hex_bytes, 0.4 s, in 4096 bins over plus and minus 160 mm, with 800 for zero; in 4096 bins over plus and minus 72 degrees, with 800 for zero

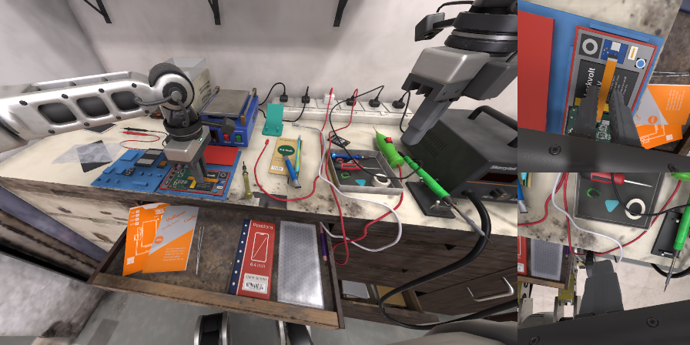R 257 160 247, 0 100 0, 95 0 31, 0. L -145 311 302, 0 100 0, -14 0 -99, 14. Base. Head -8 45. Camera 431, 0 71 71, 100 0 0

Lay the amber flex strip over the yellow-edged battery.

800800800800800800FF57FD7F47FE800800800FFF800800800800800
